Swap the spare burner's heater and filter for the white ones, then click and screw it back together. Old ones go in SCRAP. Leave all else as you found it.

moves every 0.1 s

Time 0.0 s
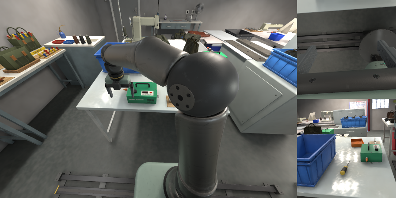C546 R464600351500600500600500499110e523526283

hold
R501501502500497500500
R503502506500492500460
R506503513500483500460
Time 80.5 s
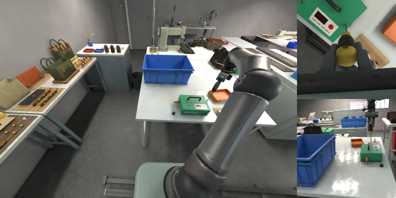C546 R623615392500600501559500581031e584549311

R500503501500440500500
R500503500500440501500
R500503500500440501500
R500503501500444501500
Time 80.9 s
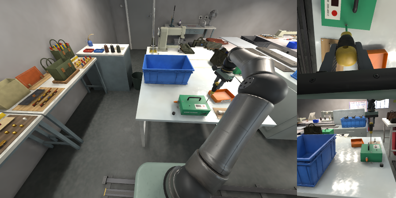C546 R623615393500600500474500596031e588551309

R500503500500465501500
R500503500500487501500
hold
hold
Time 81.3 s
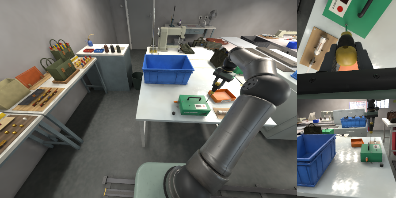C546 R623615393500600500446500584031e590552309

R499500500500499500500
R500498500500503500500
R500498500500524500500
R500498500500547500500
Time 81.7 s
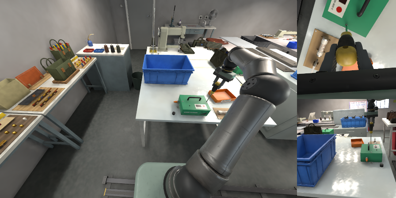C546 R623615392500600500452500588031e589551309

R500499500500557500500
R500500499500558500500
R500500499500558500500
R500499499500559500500
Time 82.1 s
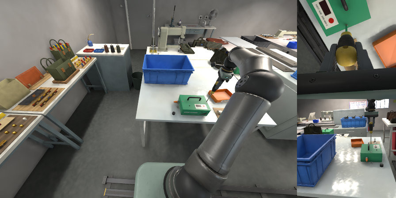C546 R623615392500600501544500590031e584549311

R500500500500559500500
R500500499500559500500
R500499499500559500500
R499499500500559500500
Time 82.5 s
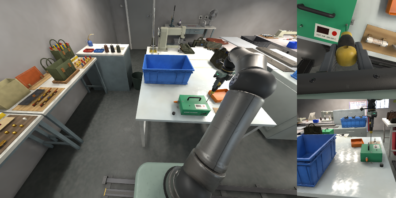C546 R623615392500600501595500532031e579548312

R499500500500559500500
R500500500500559500500
R500500500500558500500
R499500500500559500500
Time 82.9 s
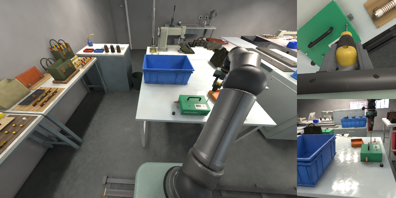C546 R623615392501600501584500446031e575548315

R499500500500559500500
R500500500500559500500e494502505
R500500501500559500500
R500500501500559500500
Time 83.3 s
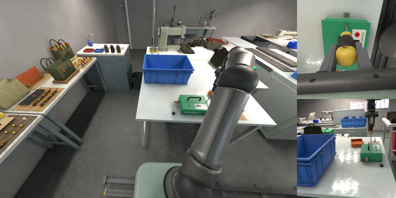C546 R623615392501600500510500401031e572548318

R499500501500559500500
R500500500500559500500
R500499500500559500500
R500500501500554500500
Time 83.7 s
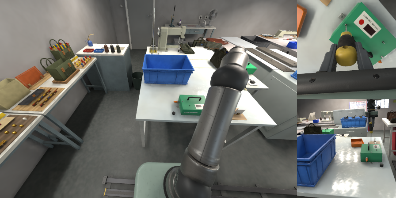C546 R623615392500600499421500439031e568550321

R500503501500533500500
R500505500500508500500
R499504500500477500500
R499504499500453501500
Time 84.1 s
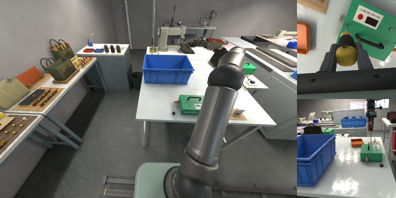C546 R623615393501600499413501450031e567550322

R500503499500443501500
R500503499500440501500
R500503500499439501500
R500503499499440501500
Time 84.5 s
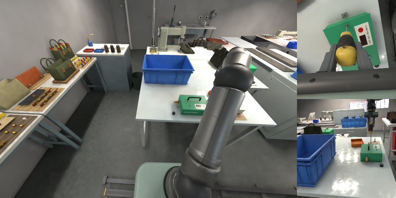C546 R623615392501600500483500402031e571549319

R500503499500440500500
R500503499500440500500
R501503500499440501500
R501503500499439501500
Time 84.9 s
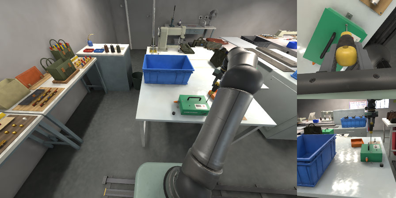C546 R623615392501600500566499425031e574548316

R501503499500440500500
R501503500500440500500
R501503500499440500500
R501503500499440500500
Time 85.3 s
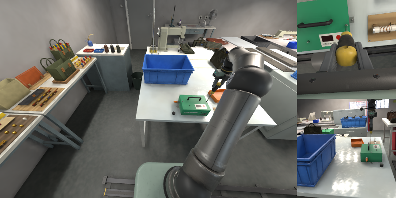C546 R623615392501600501600499505031e578548313

R501503500500440500500
R501503501500439501500e515504494
R501503501500440500500
R500503501500440500500
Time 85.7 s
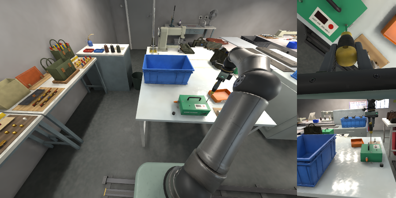C546 R623615392500600501567500574031e584549311

R500503501500440500500
R500503501500440501500
R500503500500440501500
R500503500500444501500
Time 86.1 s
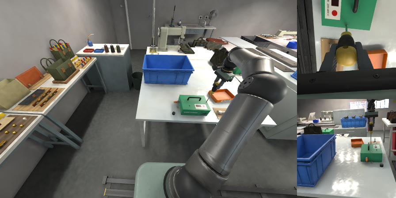C546 R623615393500600500484500599031e588551310

R500503500500464501500
hold
R500503500500497500500
hold
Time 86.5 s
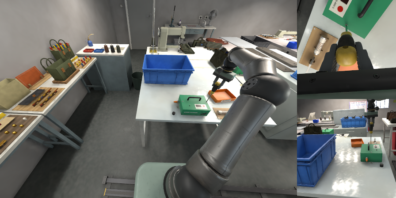C546 R623615393500600500445500584031e589552309

hold
R500500500
R500498500500504500500
R500498500500524500500
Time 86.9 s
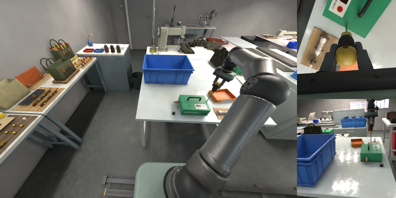C546 R623615392500600500451500587031e589551309

R500498500500547500500
R500499500500557500500
R500499499500559500500
R500499499500559500500
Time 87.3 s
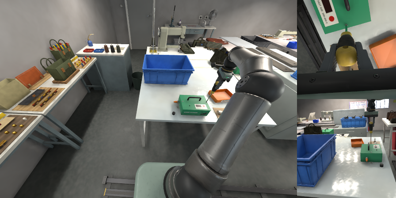C546 R623615392500600500534500594031e585550310

R500500499500559500500
R500500500500558500500
R500500500500559500500
R500500499500559500500e493498503
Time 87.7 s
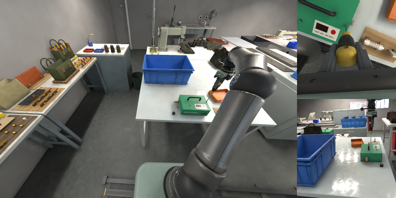C546 R623615392500600501595500533031e581549312

R499500499500559500500
R499499499500559500500
R499499500500559500500
R500500500500558500500
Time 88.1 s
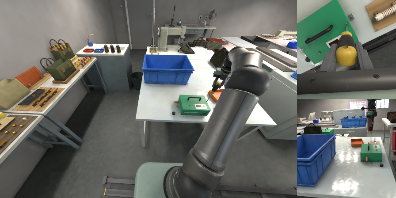C546 R623615392501600501584500446031e577548314

R500500501500558500500
R499500501500559500500
R499500500500559500500
R500500500500559500500
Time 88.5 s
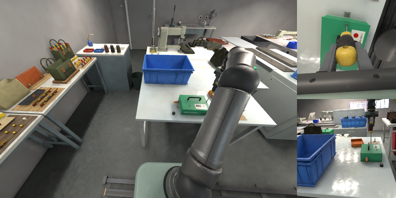C546 R623615392501600500522500402031e572548317

R500500500500559500500
R500500501500558500500
R500500501500559500500
R500500501500559500500
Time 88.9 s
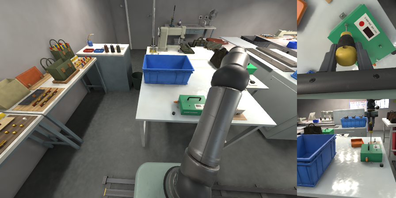C546 R623615392500600499429500429031e569549320

R500500500500555500500
R500502500500534500500
R500505500500507500500
R499504500500477500500
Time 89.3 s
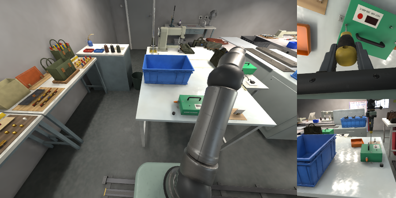C546 R623615393501600500410500457031e567550322

R499504500500453500500
R500503499500442501500
R500503499500440501500
R500503500499440501500
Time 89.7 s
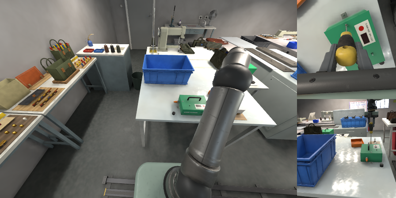C546 R623615392501600500472500404031e569549319

R500503500499440500500
R500503499500440501500
R501503499500440501500
R501503500499440501500e514500492
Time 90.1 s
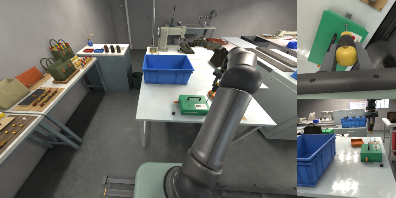C546 R623615392501600500557500418031e573548316

R501503500499440500500
R501503499500440501500
R501503500500440500500
R500503500500439500500
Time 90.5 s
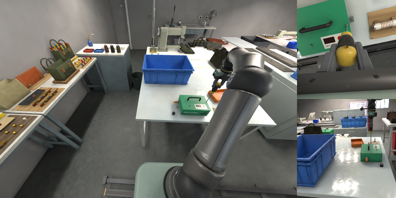C546 R623615392501600501600499494031e578548313

R501503500500439500500
R501503500500440500500
R501503501499440500500
R500503501499440500500
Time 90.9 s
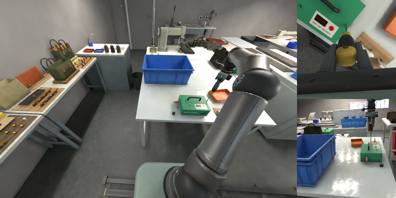C546 R623615392500600501567499575031e583549311

R501503501500440500500
R500503500500440501500
R500503501500440501500
R500503501500440500500
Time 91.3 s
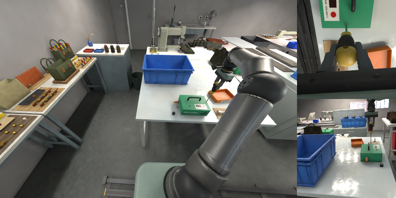C546 R623615393500600500483500599031e587551310

R500503500500444500500
R500503500500465501500
R500502500500487501500
hold
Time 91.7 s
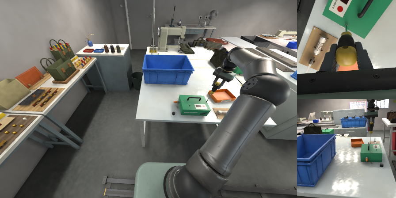C546 R623615393500600500445500583031e589552309

hold
R500497500500499500508
R500493501500500500500
R499492508500505500500
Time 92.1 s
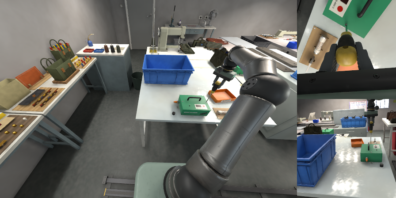C546 R623613393500600500446500584031e589552309

R498494516500510500500
R496495529500518500500
R491494538501524499500
R479496537501522496500
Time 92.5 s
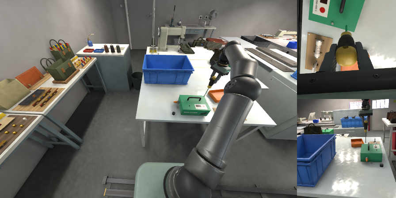C546 R619611406500600501472500596031e587561320

R468498529502517493500
R459499522503512490500
R454502518503509490500
R452505516502507490500
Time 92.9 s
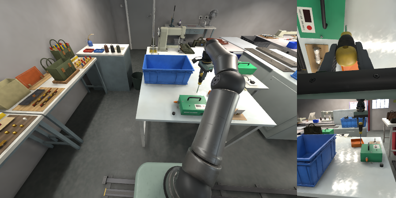C546 R601612416515599503489498599031e575558325

R454509517502507490500e472495507
R455515518502507490500
R457520518501507491500
R458523518500506491500
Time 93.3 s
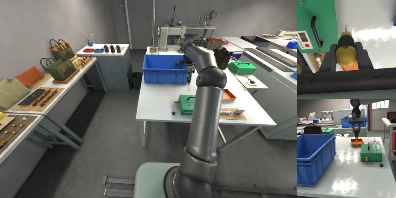C546 R581619423530595503499497600031e562557330

R459524518500506491500
R459524518501506491500
R459525519501506491500
R461525518501506491500
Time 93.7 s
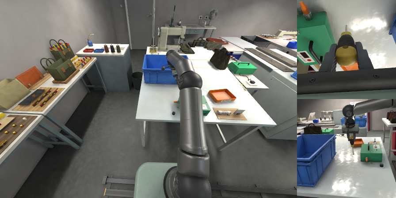C546 R563630431543590500508496600031e547568340

R465526517501506492500
R473525513501504495500
R481525509500502498500
R482523505501501504500
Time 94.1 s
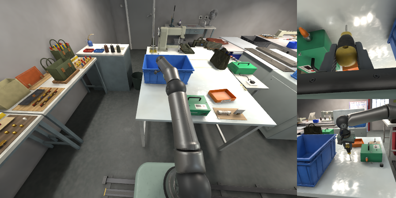C546 R552641436548588499514494599032e536583347

R478523504502500509500
R475524504502499512508
R474527506502499513500
R476529506501499513500
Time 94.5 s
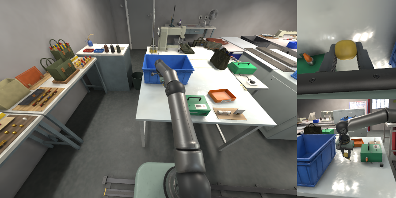C546 R542650438534594501514494599032e536586348

R478531506501499514500
R482533506502499514500
R485533505502500513500
R488533504502500513500
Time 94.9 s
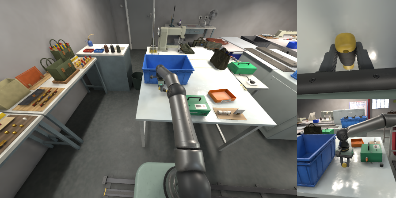C546 R533666440513599503514495599032e539592350

R491531504502499512500
R495522503501500509500
R497515501501500506500
R499507501
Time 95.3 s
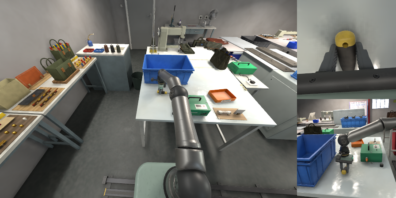C546 R531675441501600505514495599032e544596351

R500502500500500501500
R500501500
hold
R500501500500500500518
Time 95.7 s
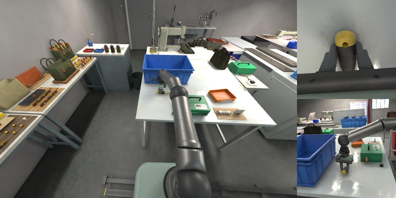C546 R531675441501600505514495599032e544597351

hold
hold
hold
R500498500
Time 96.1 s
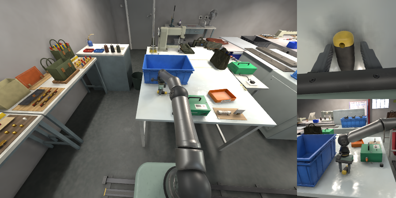C546 R531675441501600505514495599050e544597351

R500493500
R500485499
R499475494
R498467487499499500500
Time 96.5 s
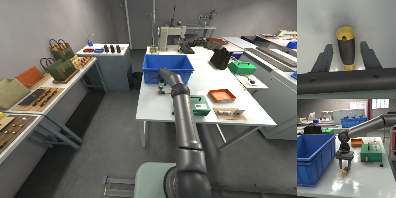C546 R531667439501600505514495599050e545592350

R496466476499498500500
R494470467499497501480e515449479
R494472461499497501500e515450475
R494474460498497500500e510455474
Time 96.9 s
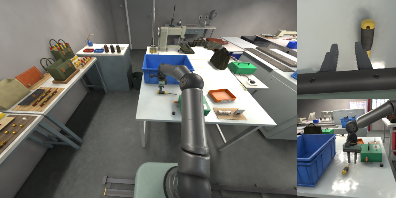C546 R529654425500600504510496599030e550570341

R493473459498497500500
R493473460498496500500
R494475461498497500500
R493477464498497500500
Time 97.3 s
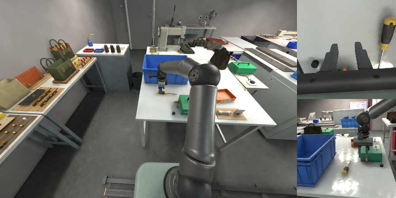C546 R526643407500600502505498600030e552552328

R495482473498498501500
R497489484
R499495493499499500500
hold
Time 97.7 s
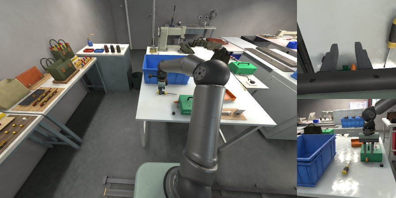C546 R525638401500600500503500600030e553546321

hold
hold
hold
B500494500
B500484500
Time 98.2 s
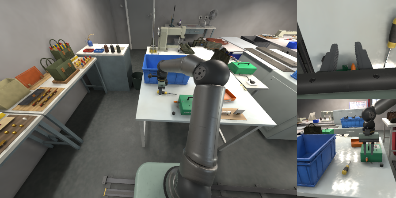C546 R525638401500600500503500600030e553546321

B499471500
B499461500
B499452500
B499444500
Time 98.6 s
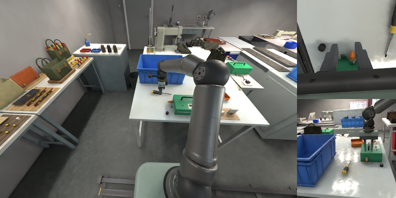C546 R525638401500600500503500600030e556546321

R500500499 B499439500
B498436500
B498436501
B498437501
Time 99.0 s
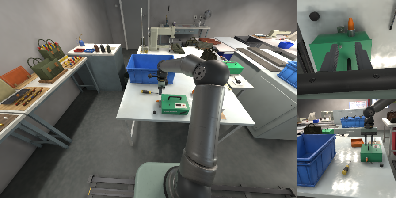C546 R525638401500600500503500600030e552546322

B498441500
B499447500
B499454500
B499463500
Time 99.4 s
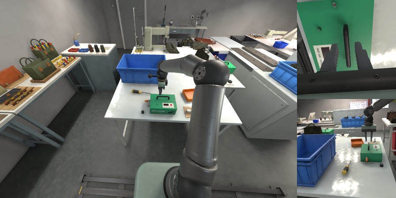C546 R525639401500600500503500600030e552546321

B499474500
B499486500
hold
hold
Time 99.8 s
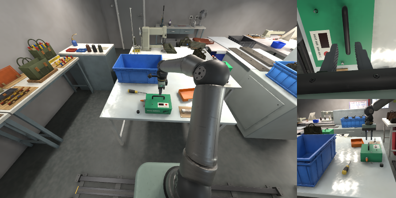C546 R525639401500600500503500600030e552546321

hold
hold
hold
hold
R498503500
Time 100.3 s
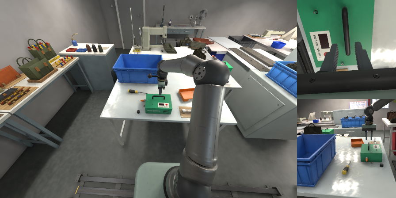C546 R525639401500600500503500600030e552546321

R497508501
R496516501
R495522501
R496524500
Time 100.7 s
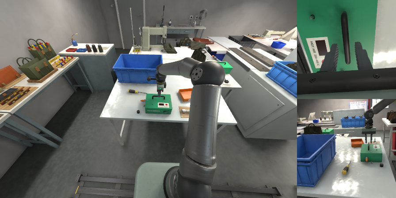C546 R523646401500600500503500600030e552548324

R499522500
R501516500
R500509500500501500470
hold
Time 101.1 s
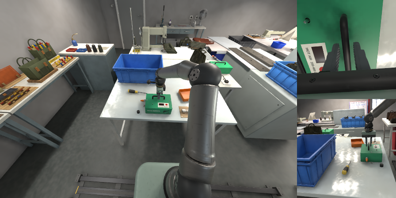C546 R523652401500600500504500600012e552551327

R500501500500500500500
hold
R500500500
R500498500
R500496500
R500494500
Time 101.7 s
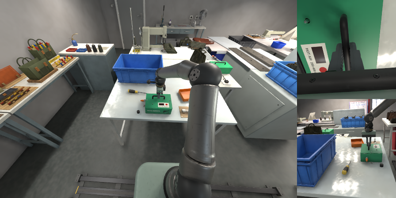C546 R523651401500600500504500600011e552551326

R500492500
R500492500
R500494500
R500497500
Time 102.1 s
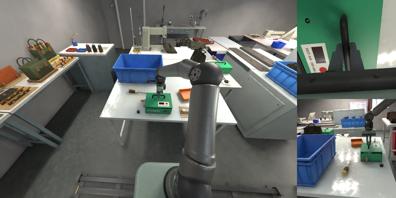C546 R523649401500600500504500600011e552550325

hold
hold
R500495500
R500491500
R499485500
